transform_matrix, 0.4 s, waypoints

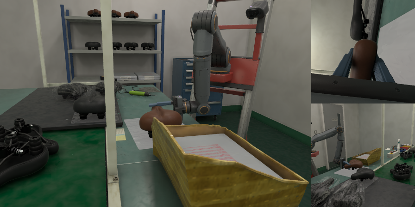R 531 -151 75, 65 -76 -8, -6 6 -100, 47. Camera 1402 536 423, -77 -58 -27, -61 79 1
matrix: -0.761 -0.060 0.646 0.531 -0.648 0.057 -0.759 -0.151 0.008 -0.997 -0.082 0.075; gripper: 0.047

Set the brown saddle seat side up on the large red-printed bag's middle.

matrix: -0.761 -0.056 0.646 0.531 -0.648 0.060 -0.759 -0.151 0.004 -0.997 -0.082 0.075; gripper: 0.084
